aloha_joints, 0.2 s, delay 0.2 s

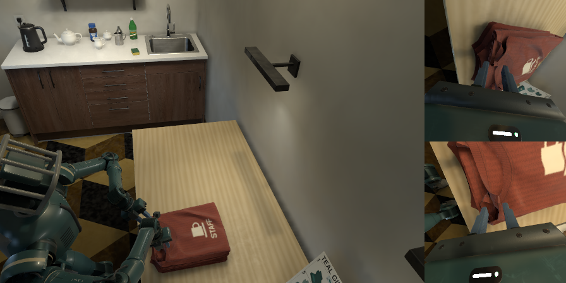R joints 107 30 -112 105 -89 62 -15, 478 -69 125, 22 15 -96, 98 -2 22, 33. L joints 62 41 -73 132 -141 87 169, 426 87 112, 57 -18 -80, 81 -2 58, 29. Torso joints 357. Base. Camera 436 -833 1318, 23 75 -62, 97 -25 5
[1.079, 0.716, -1.277, 2.312, -2.465, 1.525, 2.953, 0.27, 1.863, 0.522, -1.949, 1.831, -1.554, 1.076, -0.267, 0.30, 0.357, 0.000, 0.000, 0.000]

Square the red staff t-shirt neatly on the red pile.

[1.034, 0.719, -1.263, 2.329, -2.530, 1.511, 2.942, 0.27, 1.856, 0.519, -1.945, 1.820, -1.548, 1.070, -0.280, 0.34, 0.356, 0.000, 0.000, 0.000]
